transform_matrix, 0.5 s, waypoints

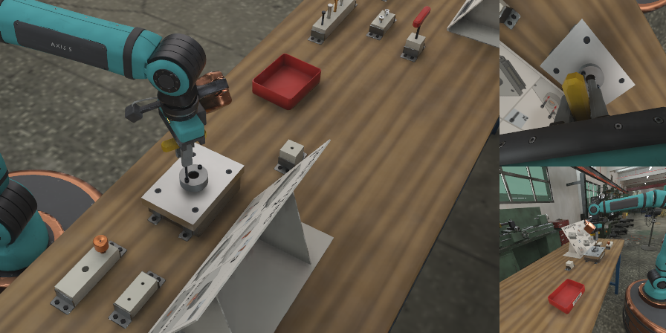R 472 318 159, -1 0 -100, -99 13 1, 17. Camera 1228 -81 1041, -55 41 -73, 58 82 2
matrix: -0.129 -0.992 -0.009 0.472 -0.992 0.129 0.003 0.318 -0.002 0.009 -1.000 0.159; gripper: 0.017

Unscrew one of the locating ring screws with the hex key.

matrix: -0.974 -0.224 0.003 0.468 -0.224 0.974 0.005 0.318 -0.004 0.005 -1.000 0.159; gripper: 0.001
